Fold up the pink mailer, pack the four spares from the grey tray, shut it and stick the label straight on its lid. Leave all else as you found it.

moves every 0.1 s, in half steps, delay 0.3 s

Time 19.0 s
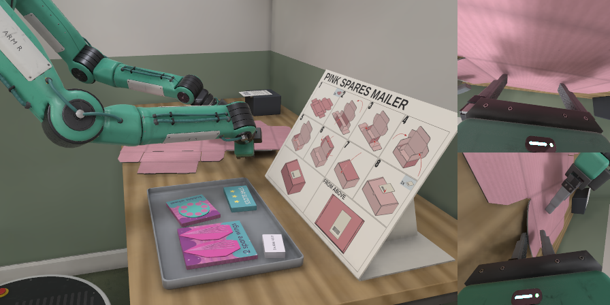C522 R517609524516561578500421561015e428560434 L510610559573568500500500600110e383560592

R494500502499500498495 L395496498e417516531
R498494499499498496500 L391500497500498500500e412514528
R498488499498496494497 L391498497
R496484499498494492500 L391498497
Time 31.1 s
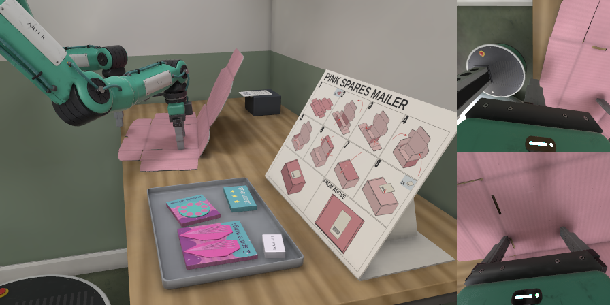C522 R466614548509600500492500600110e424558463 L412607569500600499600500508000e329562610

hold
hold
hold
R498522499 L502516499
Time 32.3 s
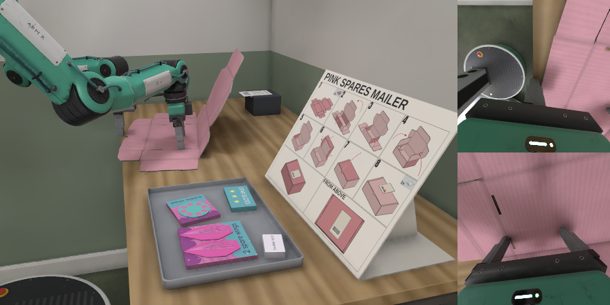C522 R466614548509600500492500600110e424558464 L412615569500600500600500508000e327566602

L506478500500498492500
L513472500501500483500e484496501
L515468502503500474500e470494503
L519468501504500463500e454488507
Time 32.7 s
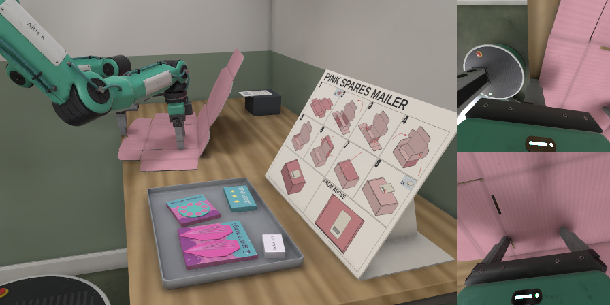C522 R466614548509600500492500600110e424558463 L414614569501600500600499509000e327566602

L521472502503500455500e442484507
L521476500503500453500
L521478500504500457500
L516484499502500472500
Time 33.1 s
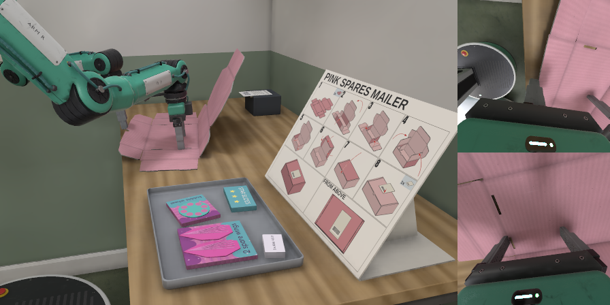C522 R466614548509600500493500600110e424558464 L416608570521598502597478508000e318563603

L510494499500500487500
hold
L508498498
hold
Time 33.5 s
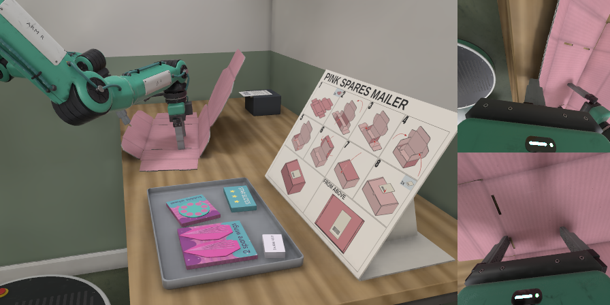C522 R466614548509600500493500600110e424558464 L419605570544590504589456508000e309561604

hold
L532486503493490485500
L555474509486476475500
L557480514472458490500
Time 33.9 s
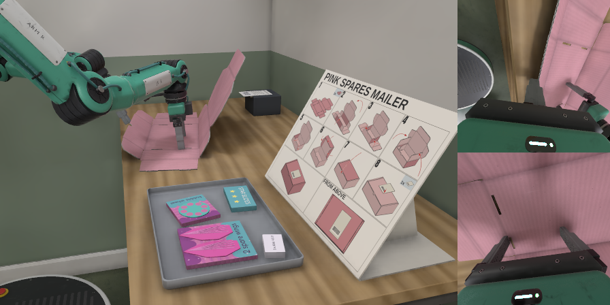C522 R466614548509600500493500600110e424558464 L419605570544589504589455508000e309561604

L550492520457442511500
L547502525453434518500e560548430
L544506522454432520500e565544424
L533502519456432521500e565534430
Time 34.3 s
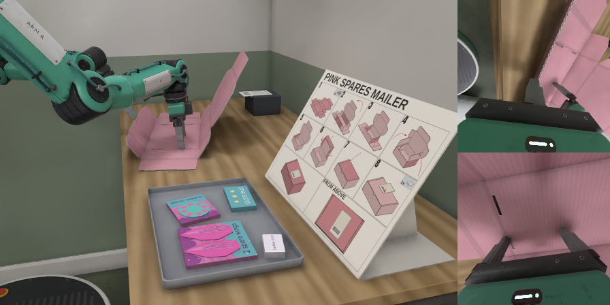C522 R466614549510600500493500600110e424558464 L427600572550586501581453535000e314566595

L527504519458432521500e566528434
L527508519464430519500e564524435
L527512521468432520500e565518439
L525516522471432521500
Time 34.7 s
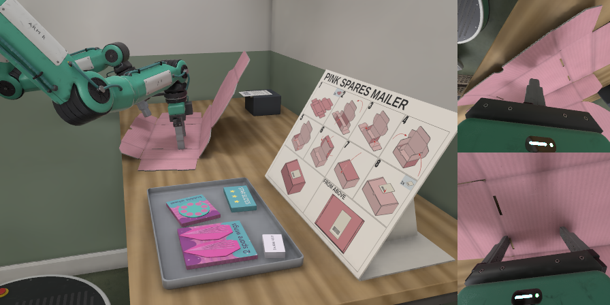C522 R466614549509600500493500600110e424558464 L436601577537593493554485583000e328575579

L524518518475436520500
L514510511485460513500
L503502503
hold
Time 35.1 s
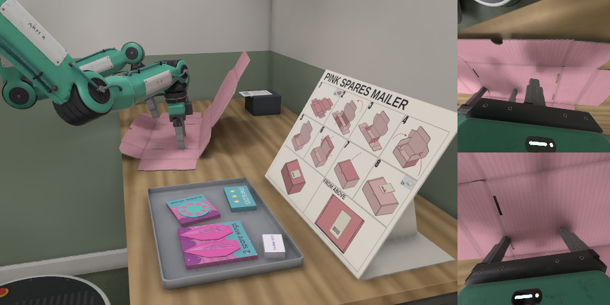C522 R466614549509600500493500600110e424558464 L441604581528595487510511599000e339577569

hold
L478486502502498491500
L456474507502498485500
L444480508502498487500
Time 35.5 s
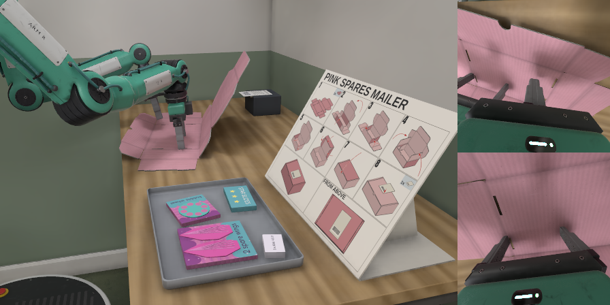C522 R466614549509600500493500600110e424558464 L443605583525596485492517598000e343578566

L442494509501498489500
L448510516505498488500
L456522526507498488500
L467526537507500494500
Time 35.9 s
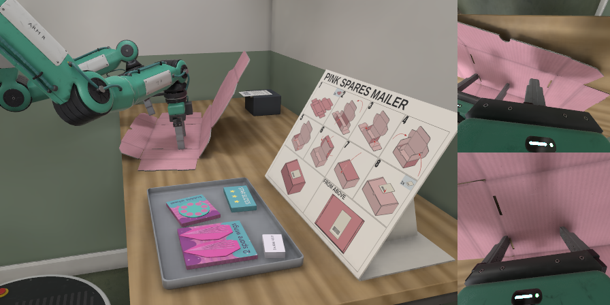C522 R466614549509600500493500600110e424558464 L433602584534593487492517598000e328577564

L480524550506500500500e484494515
L488522558506500505500
L493520559504500507500
L491520561504500507500
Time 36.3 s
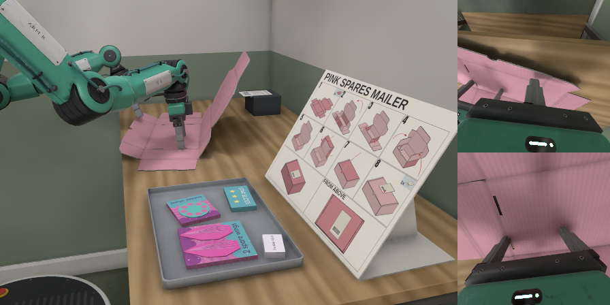C522 R466614549509600500493500600110e424558464 L424606591540591491492513599000e318575564

L493520559504500505500
L494512537503500503500
hold
hold
